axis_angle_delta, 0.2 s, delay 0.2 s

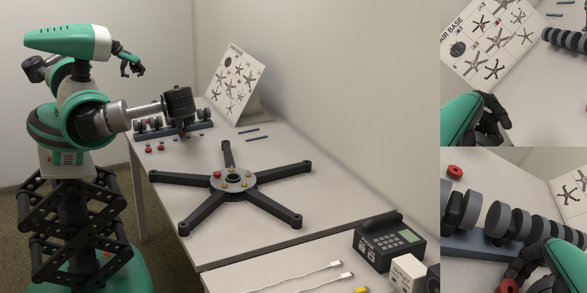R 472 116 26, -1 2 -100, 48 88 1, 21, tips 16 29 124, 24 66 125, 6 64 125, -10 42 56, -22 41 52. L 356 462 182, 1 1 -100, -97 26 -1, 21, tips 17 -22 107, 17 -72 108, 7 -44 75, -9 -40 66, -22 -39 60. Base. Camera -54 -1736 954, 31 83 -46, 93 -37 -3

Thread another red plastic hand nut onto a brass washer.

right position: 0.0 -0.1 5.0; rotation: -0.99 -0.02 -0.12 0.1; gripper: 0.6; thumb: 0.2 1.9 -0.6; index: -0.2 -1.1 -0.3; middle: 0.0 -0.9 -0.3; ring: 0.0 0.2 -0.1; little: 0.1 -0.1 0.1
left position: 0.0 0.0 0.0; thumb: -0.1 -0.1 0.0; index: 0.0 0.1 0.0; middle: -0.1 0.0 0.0; ring: 0.0 0.1 0.0; little: 0.0 0.0 -0.1
base: 0.0 0.0 0.0
